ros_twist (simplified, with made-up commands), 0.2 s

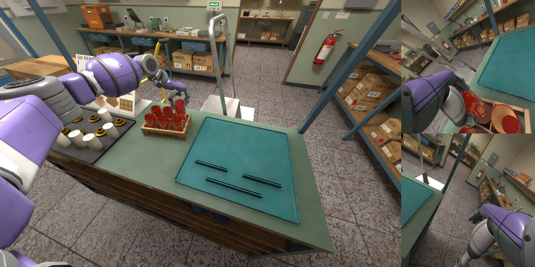R 301 -450 306, 0 0 -100, 97 -25 0, 96, tips 15 -12 123, 21 106 124, 4 106 125, -13 107 122. L 629 300 142, 2 1 -100, -82 58 -1, 46, tips 15 -15 124, 23 -76 125, 6 -76 125, -10 -43 56. Base. Camera 139 26 508, 66 23 -72, 32 -95 0

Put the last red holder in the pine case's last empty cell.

right_twist: {linear: {x: 0.000, y: 0.000, z: 0.000}, angular: {x: 0.00, y: 0.00, z: 0.00}}
right_gripper: {position: 0.096}
right_thumb: {thumb_x: 0.000, thumb_y: 0.000, thumb_z: 0.000}
right_index: {index_x: 0.000, index_y: 0.000, index_z: 0.000}
right_middle: {middle_x: 0.000, middle_y: 0.000, middle_z: 0.000}
right_ring: {ring_x: 0.000, ring_y: 0.000, ring_z: 0.000}
left_twist: {linear: {x: -0.001, y: 0.002, z: -0.152}, angular: {x: 0.00, y: 0.00, z: 0.00}}
left_gripper: {position: 0.032}
left_thumb: {thumb_x: 0.000, thumb_y: 0.000, thumb_z: 0.000}
left_index: {index_x: 0.000, index_y: 0.000, index_z: 0.000}
left_middle: {middle_x: 0.000, middle_y: 0.000, middle_z: 0.000}
left_ring: {ring_x: 0.000, ring_y: 0.000, ring_z: 0.000}
cmd_vel: {linear: {x: 0.000, y: 0.000}, angular: {z: 0.00}}
